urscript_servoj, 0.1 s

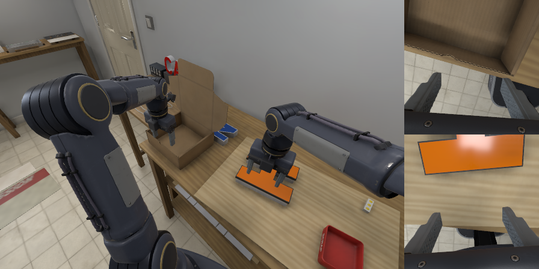R joints -36 38 8 83 -20 74 51, 417 57 180, -1 -1 -100, 0 -100 1, 79. L joints 25 14 -2 91 -19 67 -22, 402 452 149, 0 0 -100, 0 -100 0, 78. Torso joints 508. Base. Camera 42 46 666, 61 38 -69, 53 -85 0
servoj([-0.6270, 0.6648, 0.1434, 1.4572, -0.3551, 1.2959, 0.8953]) # right
rq_move(72) # right
servoj([0.4394, 0.2418, -0.0436, 1.5829, -0.3237, 1.1722, -0.3755]) # left
rq_move(74) # left
set_torso([0.508])
set_base([0.000, 0.000, 0.0000])

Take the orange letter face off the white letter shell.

servoj([-0.5703, 0.7530, 0.1221, 1.3628, -0.3743, 1.2747, 0.8222]) # right
rq_move(74) # right
servoj([0.4394, 0.2410, -0.0435, 1.5838, -0.3237, 1.1720, -0.3755]) # left
set_base([0.000, 0.000, 0.0001])
